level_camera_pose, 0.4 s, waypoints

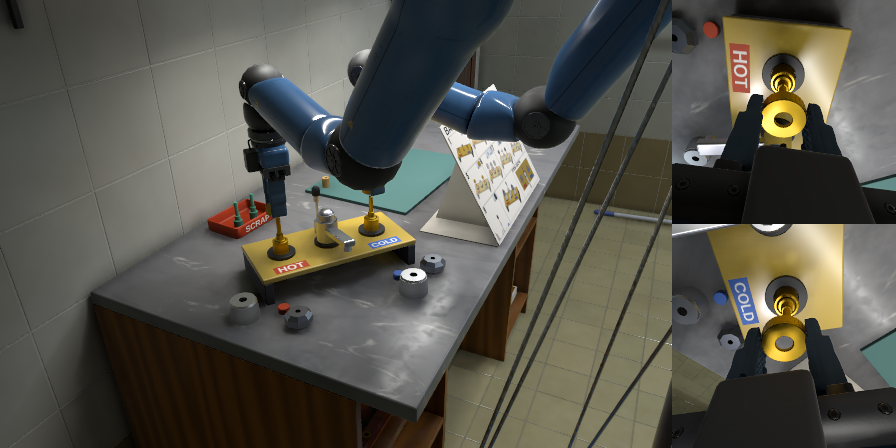R 48 438 1033, 0 100 0, -42 0 91, 38. L -136 439 957, 0 100 -1, -32 1 95, 38. Base. Camera 601, -2 45 89, 100 5 0
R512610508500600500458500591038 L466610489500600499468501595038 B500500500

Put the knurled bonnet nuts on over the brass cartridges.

R512610509500600500427500568000 L466609489500600500436500577000
